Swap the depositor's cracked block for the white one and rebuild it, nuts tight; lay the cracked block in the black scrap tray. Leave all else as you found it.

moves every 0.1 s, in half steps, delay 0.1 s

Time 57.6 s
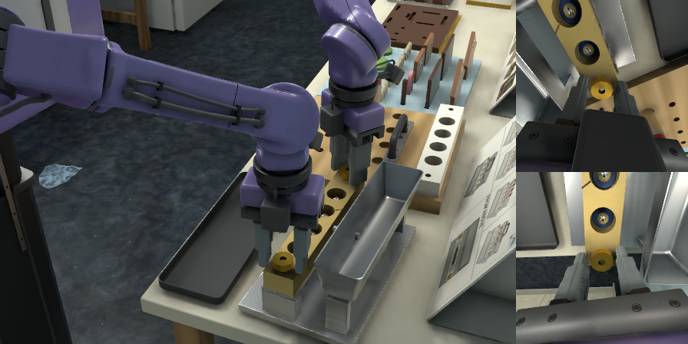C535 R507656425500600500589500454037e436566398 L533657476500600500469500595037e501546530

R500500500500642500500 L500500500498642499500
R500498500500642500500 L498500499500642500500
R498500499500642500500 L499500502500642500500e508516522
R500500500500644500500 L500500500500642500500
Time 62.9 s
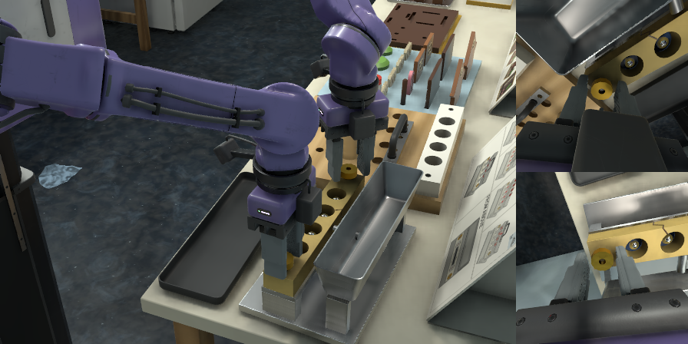C535 R507656425500600500546499589037e435568395 L533656475500600500404500470037e496540519

R500500500499570502500 L499500502500570500500
R500500500499612502500 L500500500500612500500
R500498500500636500500e501488508 L500500500500634500500
R499498502500642500500 L502502501500640500500
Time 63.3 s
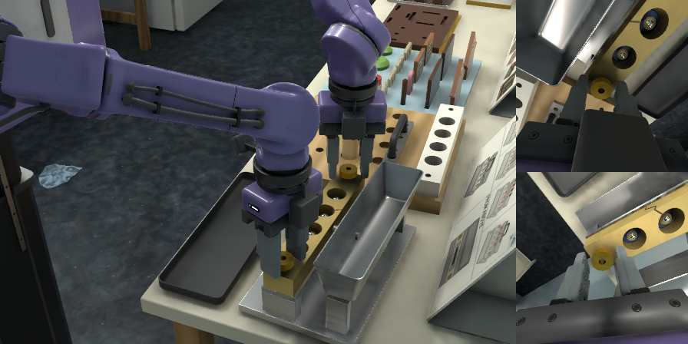C535 R507656425500600500584500554037e436568396 L533656476500600500402500522038e498541523

R499498502500642500500 L500500500498642499500
R500500500500642500500 L500500500498642499500e515518532
R500500500500642500500 L500500500500642500500
R500500500500642500500 L500500500500642500500
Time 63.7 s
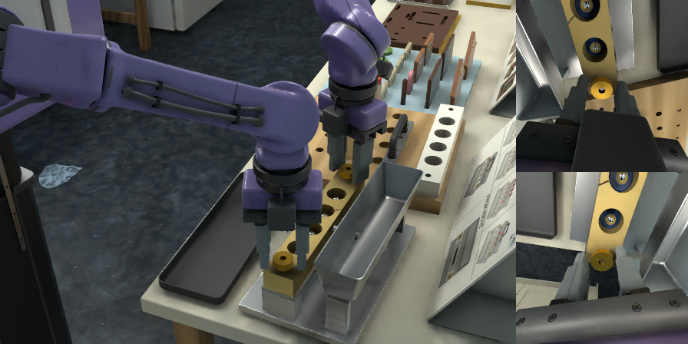C535 R507656425500600500596500474037e436566397 L533656476500600500450500587038e501545529

R498500499500642500500e501490508 L498500499500642500500
R500500500500642500500 L500500500500642500500
R500500500500642500500 L500500500500642500500e508514519
R500498500500642500500 L500500500500642500500
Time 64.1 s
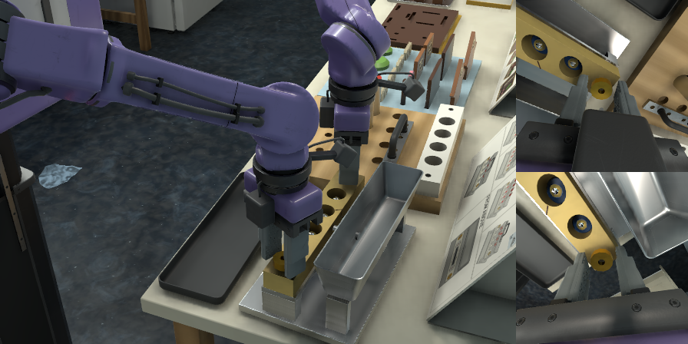C535 R507656425500600500545500411037e436564399 L533656476500600500531500595038e503548533

R498500499500644500500 L500500500500642500500
R500500500500644500500e502488514 L500500500500642500500
R500500500500642500500 L500500500500642500500
R500498500500642500500 L500500500500642500500e505512514
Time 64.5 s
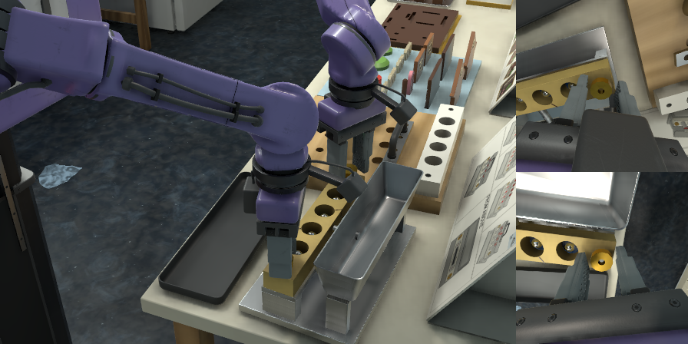C535 R507656425500600500464500407037e436563401 L533656476500600500591500541038e504551536

R499498502500642500500 L500500500500644500500
R500500500500642500500e502486520 L498498499500644500500
R500500500500642500500 L498498499500642500500
R498500499502642501500 L500500500500642500500
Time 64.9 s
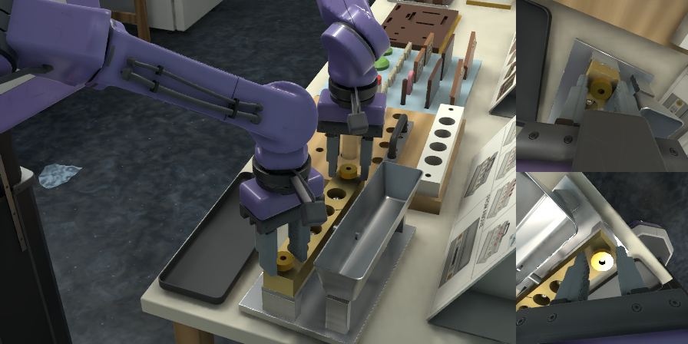C535 R507656425500600500407500464037e436560403 L533656476500600500591500459038e505553538

R499500502500642500500 L499500502500642500500e502506507
R500500500500618500500 L500500500500618500500
R500500500500574500500 L498500499500574500500
hold
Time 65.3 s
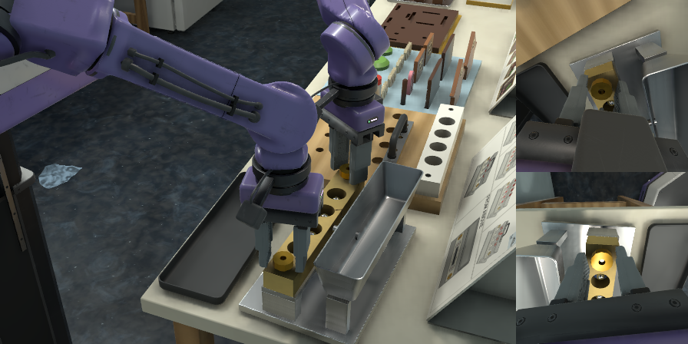C535 R507656425500600500406500534037e437559406 L533656476500600500543499410037e505554539

L500500500
R498500499500500500463 L500500500502500501463
hold
R500500500
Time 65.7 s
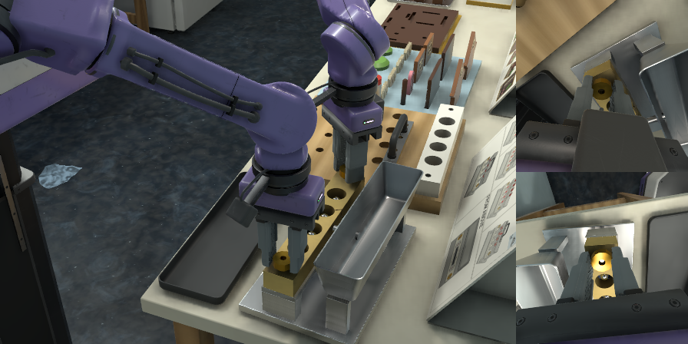C535 R507656425501600500407500537027e437558406 L533656476500600500540500408026e505554539

hold
R500500500500474500500 L500500500500474500500
R500500500500430500500 L500500500500430500500
R500500500500388500500e499508489 L500500500500388500500
R500500500500366500500 L500500500500366500500
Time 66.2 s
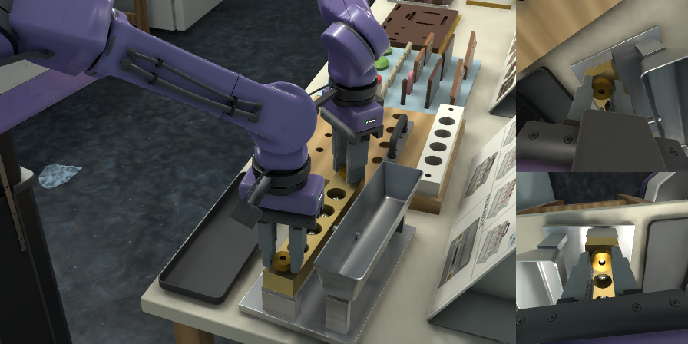C535 R507656425500600500401500516027e437559404 L533656476500600500559500419026e505554539

R500500500500360500500 L500500500500358500500e496488489
R500500500500358500500 L500500500500358500500
R500500500500358500500 L500500500500358500500
R500500500500358500500 L500500500500358500500
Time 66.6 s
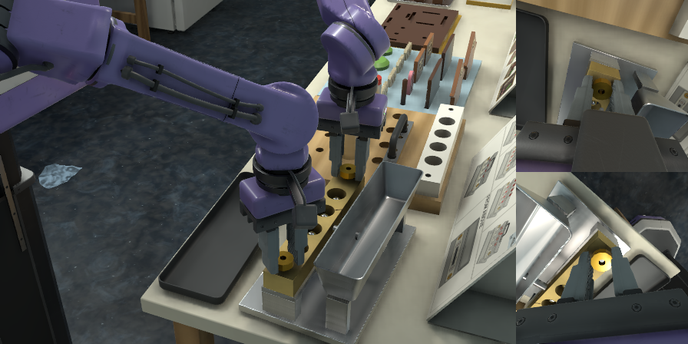C535 R507656425500600500421500439027e436562402 L533656476500600500599500488026e504552537

R500500500500358500500 L500500500500356500500e494486485
R500500500500358500500 L500500500500356500500
R500500500501356498500e497506490 L500500500500358500500
R500498500501356498500 L500498500500358500500
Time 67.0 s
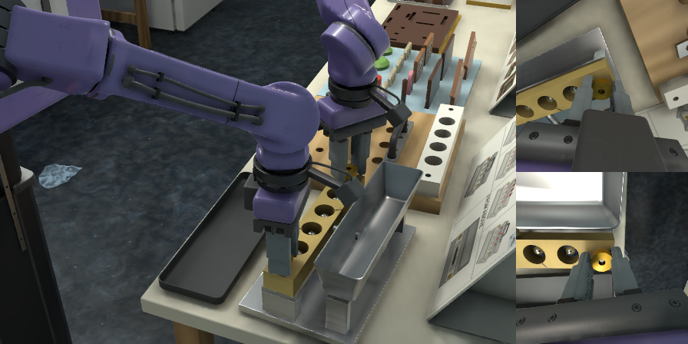C535 R507656425500600500492500400027e436564399 L533656476500600500575500566026e503549535

R500498500501356498500 L500498500500358500500e490482480
R500498500500358500500 L500498500500356500500
R500498500501358498500 L500498500500358500500
R500498500501358498500 L500498500500358500500
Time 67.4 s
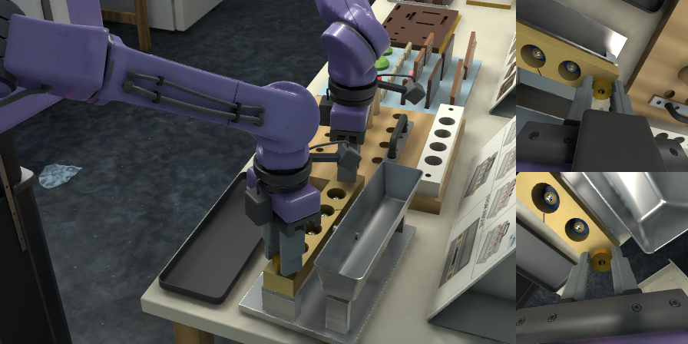C535 R507656425500600500569500428027e436565398 L533656476500600500502500600026e502547532

R500498500501358498500 L502498501500358500500e486480472
R500498500500358500500 L502498501500358500500
R500498500500358500500e498504496 L502498501501358498500
R500498500501358498500 L502498501501358498500
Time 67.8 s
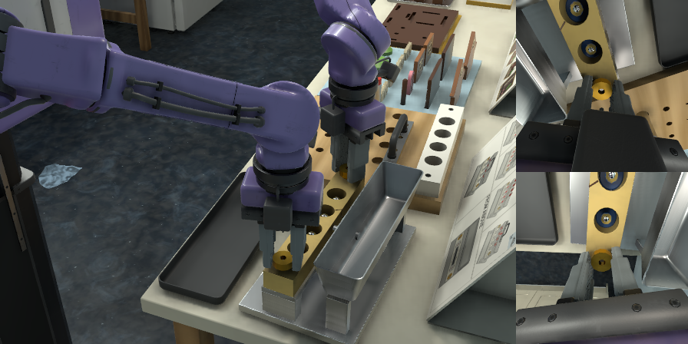C535 R507656425500600500600500503027e436567397 L533656476500600500427500569026e500543527

R500498500501358498500 L502498501500356500500
R500498500501356498500 L500498500500356500500e479480458
R500498500501382498500 L500498500500382500500
R500498500501426498500 L500498500502428501500
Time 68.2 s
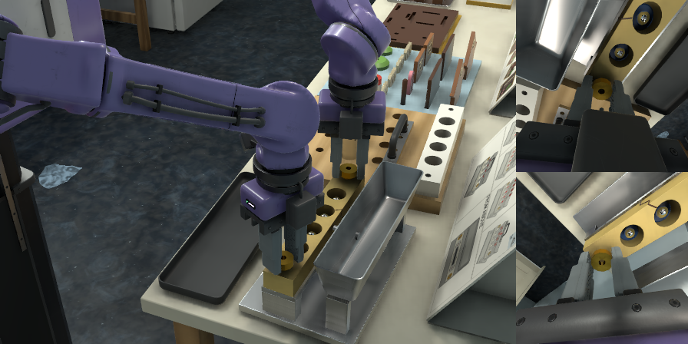C535 R507656425500600500565500576027e435568396 L533656476500600499400500492026e496540521

hold
L500498500500492500500
hold
hold
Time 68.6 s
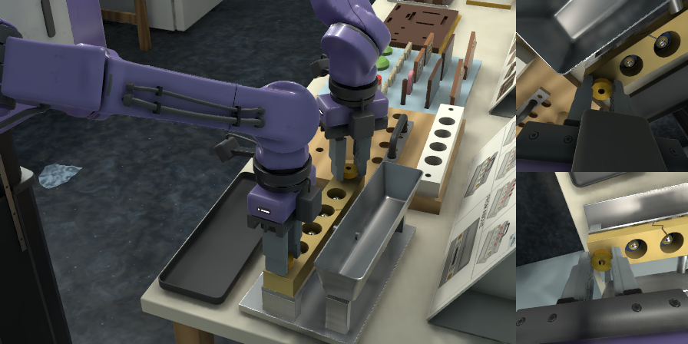C535 R507656425500600500547500588027e435568395 L533656476500600500404500470026e496540520

hold
R500500500500500500510 L500498500500500500511
hold
L499500502
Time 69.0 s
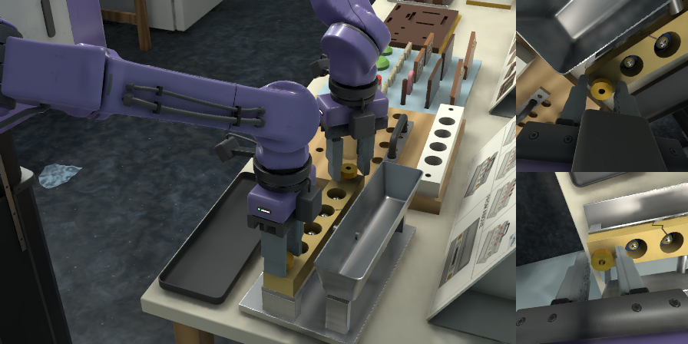C535 R507655425500600500547500588037e435568396 L533656476500600500405500470037e496540520

hold
R500500500501524498500 L499502502500526500500
R500500500500570500500e499492504 L500500500500570500500
R500498500500612500500 L500500500500612500500
R500498500500636500500 L500500500500634500500
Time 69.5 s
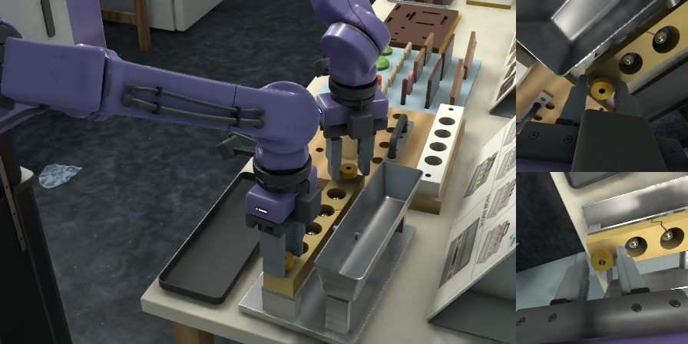C535 R507656425500600500565500576037e436567396 L533656476500600500400500492037e497541522

R500498500500640500500 L500500500500640500500
R500500500500642500500 L500500500500642500500e515518529
R498500499500642500500 L500498500500642500500
R500500500500642500500e501488511 L500500500500644500500
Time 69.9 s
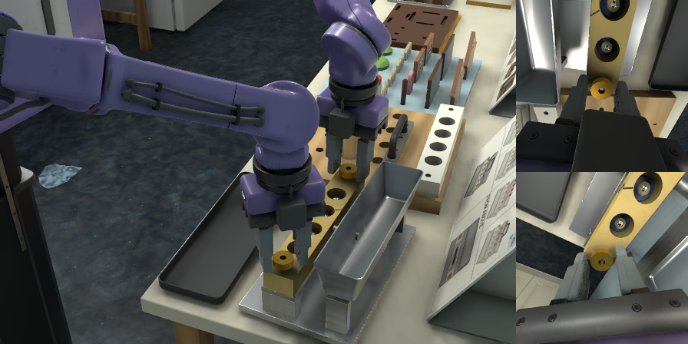C535 R507655425500600500600500505037e436567396 L533656476500600500426500567037e500544528

R500500500500642500500 L500500500500642500500
R502500501500642500500 L500500500498642499500
R500500500500644500500 L500500500498642499500e508514522
R500498500500642500500 L500500500500642500500
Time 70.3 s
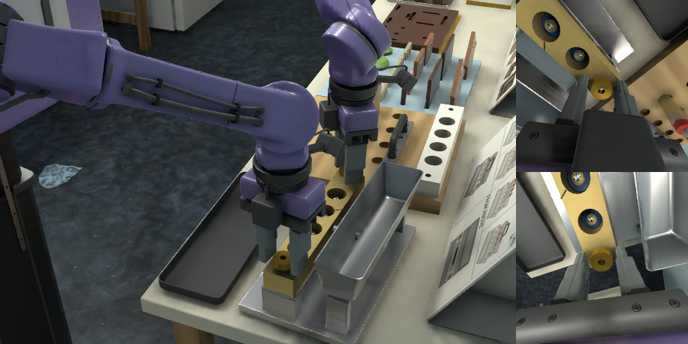C535 R507656425500600500571500429037e436565398 L533656476500600500500500600037e502548533

R497498500500642500500 L498500499500642500500
R498500499500642500500e501488511 L498500499500642500500
R498500499500642500500 L500500500500642500500
R500500500500644500500 L502500501500642500500
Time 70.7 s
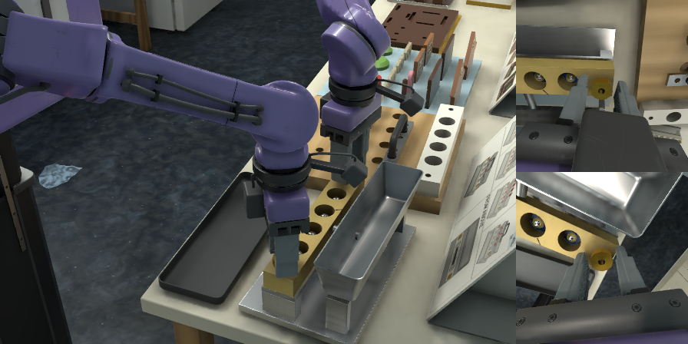C535 R507656425500600500495500400037e436563400 L533656476500600500574500567037e504550536

R500500500500642500500e502486517 L500500500500642500500
R499500502500642500500 L500500500500642500500
R500500500500642500500 L498498499500644500500e503508510
R500498500500642500500 L499498502500644500500
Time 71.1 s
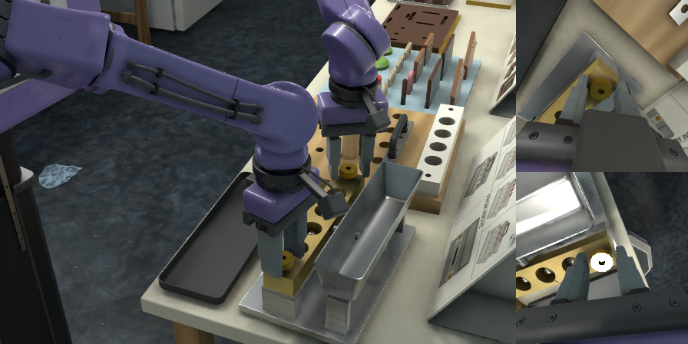C535 R507656425500600500422500437037e436561402 L533656476500600500599500490037e505553538

R500500500502644501500 L497500500500642500500
R499500502502642501500 L500500500500642500500
R500500500500618500500 L500500500500618500500
R500498500500572500500e501488516 L500500500500574500500
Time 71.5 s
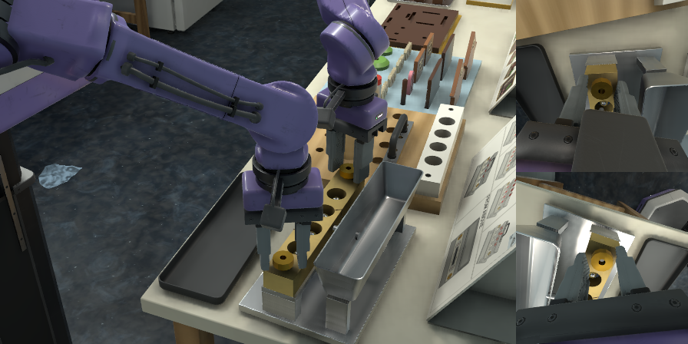C535 R507656425500600500401500516037e437559405 L533656476500600500559500419037e505554540

hold
hold
R498500499500500500463 L500500500500500500463
hold
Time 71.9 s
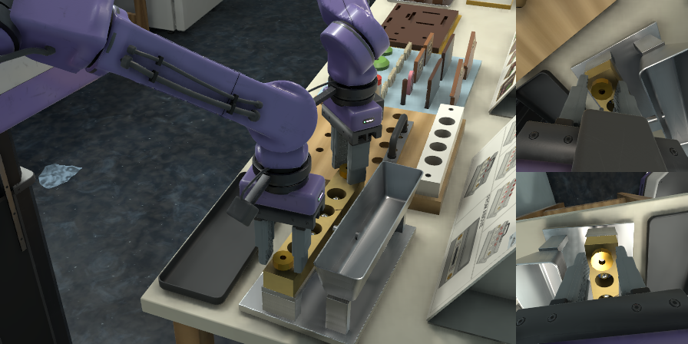C535 R507655425500600500407500536037e437558406 L533656476500600500540499408037e505555540

L500500500
hold
R500500500500476500500 L500500500502474501500e498494493
R500500500500432500500 L500500500502430501500
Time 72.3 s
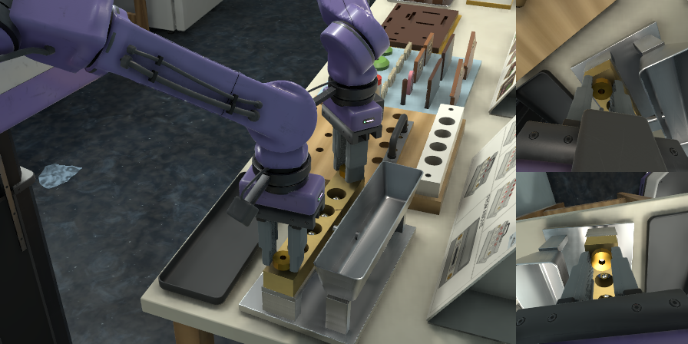C535 R507655425500600500406500534027e437558406 L533656476500600500542500409027e505554540

R500500500500388500500 L500500500500388500500
R500500500500364500500 L500500500500366500500e496488489
R500500500500358500500 L500500500500358500500
R500500500500358500500 L500498500500358500500
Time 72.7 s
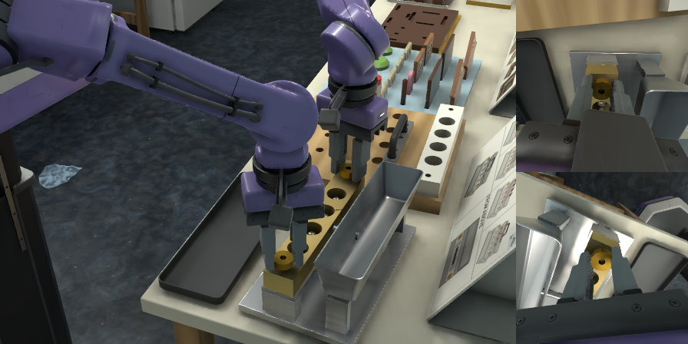C535 R507655425500600500406500465027e436561403 L533656476500600500591500458027e505553538

R500500500500358500500 L500498500500358500500
R500500500500358500500e497508488 L500498500500358500500e494488488
R500500500500358500500 L500498500500358500500
R500500500501358498500 L500498500500356500500
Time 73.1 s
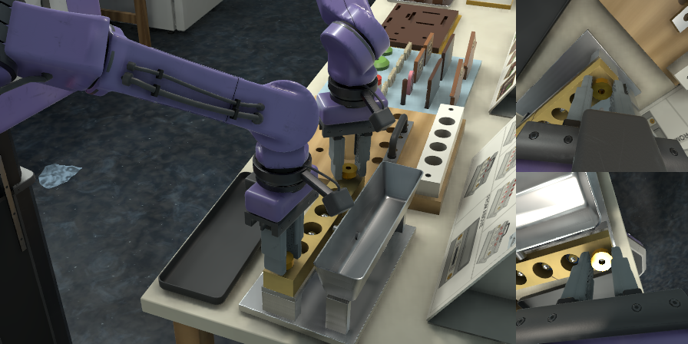C535 R507655425500600500462500407027e436563400 L533656476500600500592500539027e504551536

R500500500501358498500 L500498500500356500500e494486485
R500500500501358498500 L500498500500356500500
R500500500500358500500 L500498500500358500500
R500500500500356500500e498506493 L500498500500358500500e490482480
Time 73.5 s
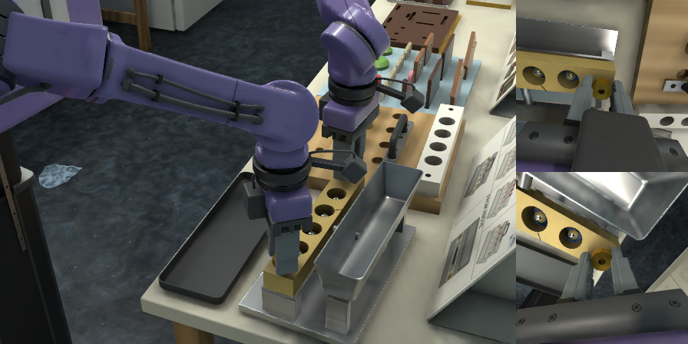C535 R507655425500600500543500410027e436565398 L533656476500600500532500595027e503549534

R500500500501356498500 L500498500500358500500
R500500500501358498500 L500498500500358500500
R500500500500358500500 L500498500500358500500e487480475
R500500500500358500500 L502498501500358500500
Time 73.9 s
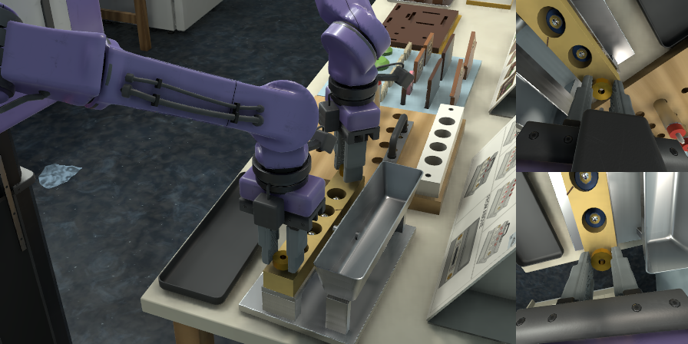C535 R507655425500600500596500472027e436566397 L533656476500600500452500588027e501546530

R500500500500358500500 L502498501500358500500
R500500500500358500500 L502498501501356498500
R500500500500358500500e500502497 L502498501501358498500e479478461
R500500500500356500500 L502498501501358498500
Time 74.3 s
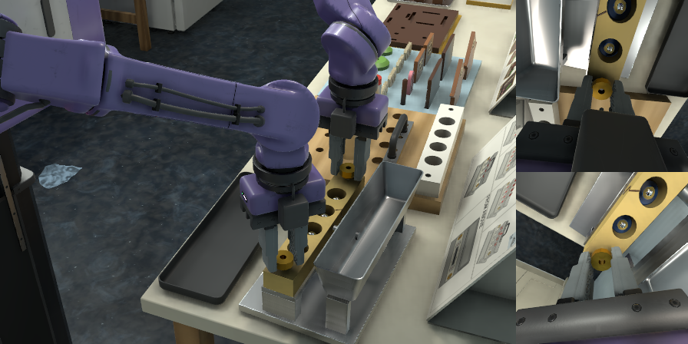C535 R507655425500600500585500552027e435567396 L533656476500600500403500523027e499542525

R500500500500382500500 L502498501500382500500
R500500500500426500500 L502498501500426500500
hold
hold
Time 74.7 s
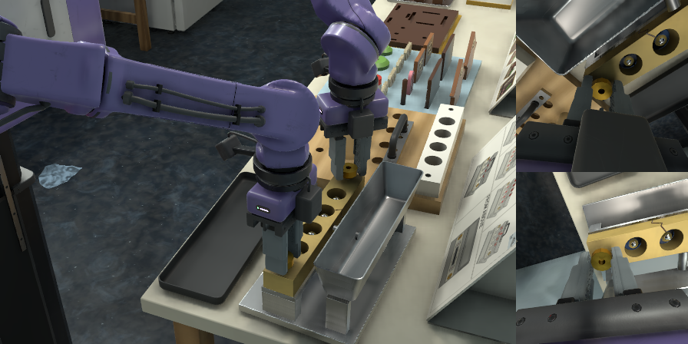C535 R507655425500600500547500588027e435568396 L533656476500600499404500470027e497540521

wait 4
R500502500
hold
hold
R500502500500500500510 L500498500501502498510
hold
hold
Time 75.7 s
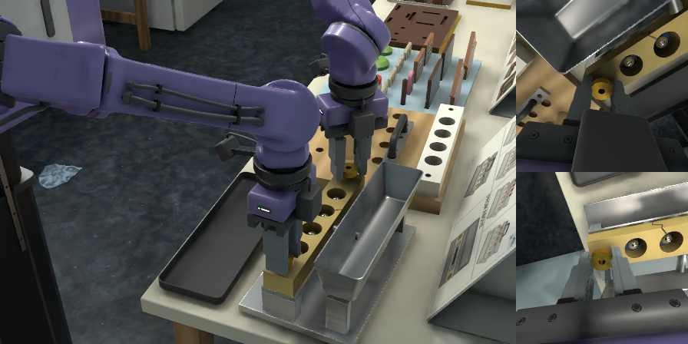C535 R507655425500600500547500588037e436568396 L533656476500600500405500470037e496540521

hold
R498500499501524498500 L499500502500524500500
R499500502500568500500 L499500502502568501500
R500500500500612500500 L499502502502612501500
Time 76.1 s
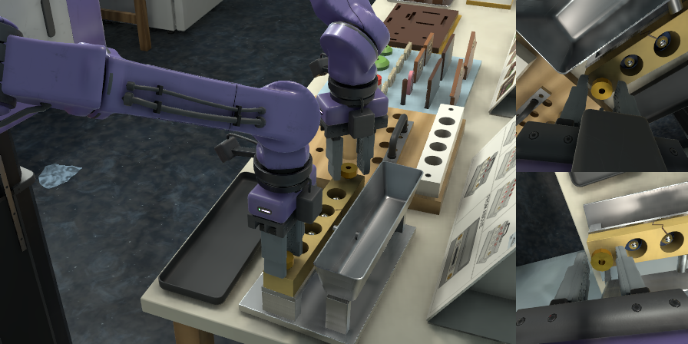C535 R507656425500600500552500585037e435568395 L533655476501600500403501476037e497540522

R500498500500636500500e501490508 L500500500500636500500e518520532
R500498500500642500500 L500500500500642500500
R499498502500642500500 L500500500500642500500
R500500500500642500500 L500500500500642500500
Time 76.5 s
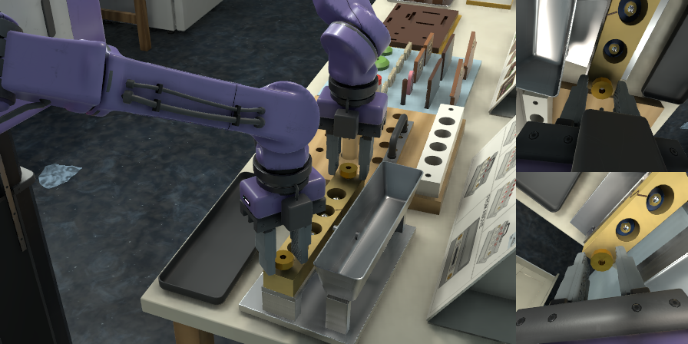C535 R507655425500600500597500525037e435566397 L533656476500600500414500551037e500544528

R500500500500642500500 L500500500500642500500
R500500500500642500500 L500500500500642500500e512518524
R500500500500642500500e500486510 L500500500500642500500
R498500499500642500500 L500500500500642500500
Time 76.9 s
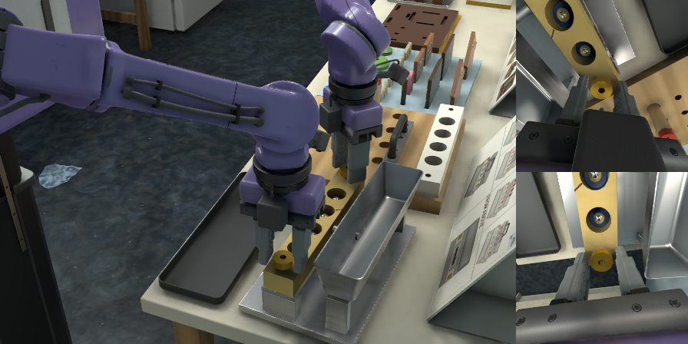C535 R507655425500600500584500445037e436566397 L533656476500600500480500598037e502547532

R498500499500644500500 L498498499500642500500
R500498500500642500500 L500500500500642500500
R500500500500642500500 L500500500500642500500e506514515
R500500500500642500500 L500500500500642500500
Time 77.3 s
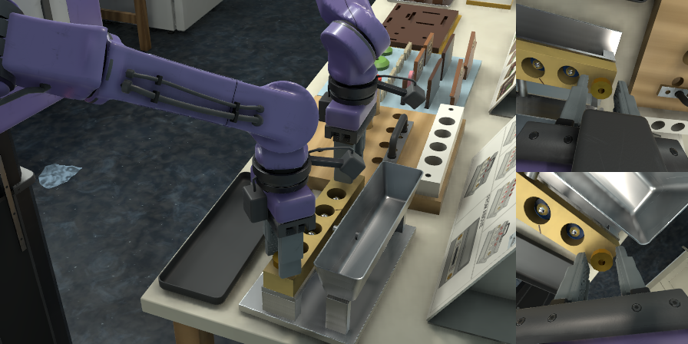C535 R507655425500600500515500401037e436564399 L533656476500600500559500581037e503550536

R500500500500644500500e502486514 L500500500500642500500
R500498500500642500500 L498500499500642500500
R500498500500642500500 L500500500500642500500
R499500502500642500500 L500500500500644500500
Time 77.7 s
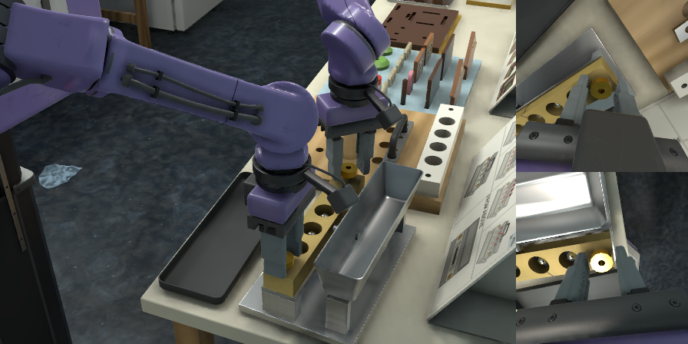C535 R507655425500600500437500422037e436562401 L533656476500600500599500511037e504552538

R500500500500642500500e501486518 L500500500500644500500
R500500500500642500500 L498500499500642500500e502506507
R498500499502642501500 L500500500500642500500
R500498500502618501500 L499500502500616500500
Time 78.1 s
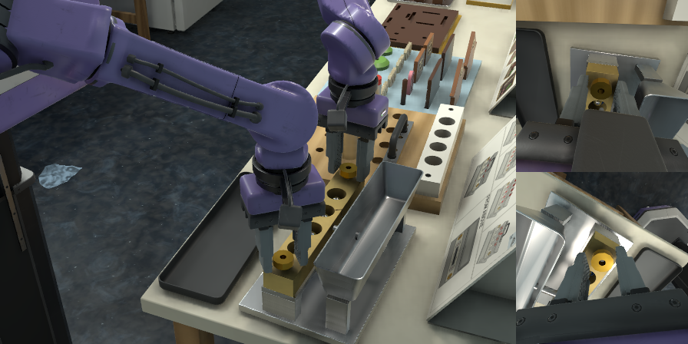C535 R507656425500600500400500495037e437559404 L533656476500600500574500433037e505554539

R500498500500574500500 L499500502500574500500
R500500500
hold
R498500499500500500463 L500498500502500501463
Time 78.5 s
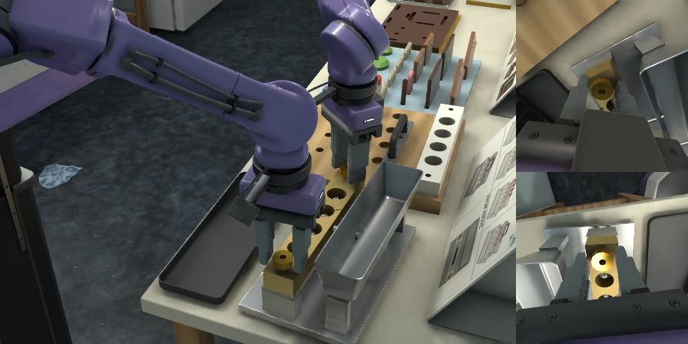C535 R507655425500600500407500537037e437559405 L533656476500600500540499408037e505554540

hold
R500500500 L500500500
hold
R500500500500474500500 L500500500500474500500
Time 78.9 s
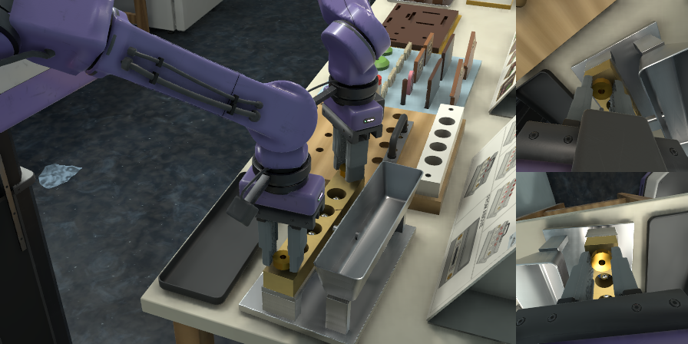C535 R507655425500600500407500537026e437559405 L533656476500600500540500408027e505554540

R500500500500430500500 L500500500500430500500
R500500500500388500500 L500500500500388500500
R500500500500366500500 L500500500500366500500e495488491
R500500500500360500500e498512486 L500500500500360500500
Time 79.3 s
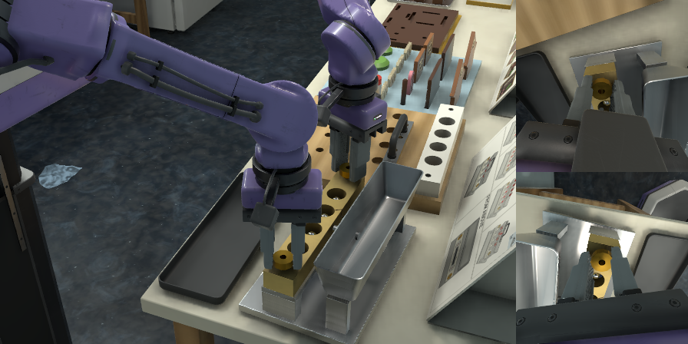C535 R507655425500600500401500486026e436560403 L533656476500600500580500440027e505554539

R500500500500358500500 L500500500500358500500
R500500500500358500500 L500500500500356500500
R500500500500358500500 L500500500500356500500
R500500500500358500500 L500500500500358500500e494486488
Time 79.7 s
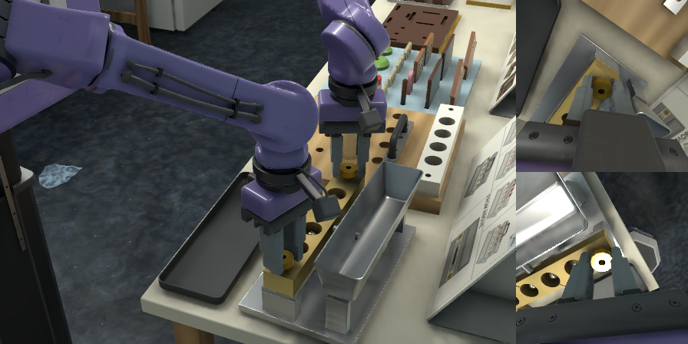C535 R507655425500600500444500417026e436562401 L533656476500600500598500519027e504552538

R500500500500356500500 L500500500500358500500
R500500500500356500500e499508492 L500500500500358500500
R500500500500358500500 L500500500500356500500
R500500500500358500500 L500500500500358500500
